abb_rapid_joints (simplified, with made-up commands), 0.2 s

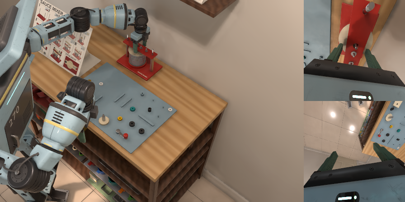R joints 111 25 -68 94 -76 115 -106, 418 -112 398, 0 1 -100, 0 100 1, 110. L joints 92 58 -87 41 90 -85 -48, 492 637 138, 0 -1 -100, 51 86 -1, 68. Torso joints 512. Base. Camera 710 -813 1450, -6 63 -77, 99 15 5
T_ROB_R: MoveAbsJ [110.6,25.3,-68.4,94.1,-76.3,114.9,-105.8], v10, fine, tool0;
T_ROB_R: g_MoveTo 110.0;
T_ROB_L: MoveAbsJ [92.0,58.3,-87.3,41.3,90.4,-85.3,-47.6], v10, fine, tool0;
T_ROB_L: g_MoveTo 67.7;
Set_torso [512.0];
Set_base [0.0,0.0,0.0];

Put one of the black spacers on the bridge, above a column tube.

T_ROB_R: MoveAbsJ [110.5,25.4,-68.5,94.2,-76.3,114.9,-105.8], v10, fine, tool0;
T_ROB_L: MoveAbsJ [96.5,59.0,-90.6,42.5,91.5,-87.5,-47.0], v150, fine, tool0;
Set_base [0.2,-0.1,0.0];
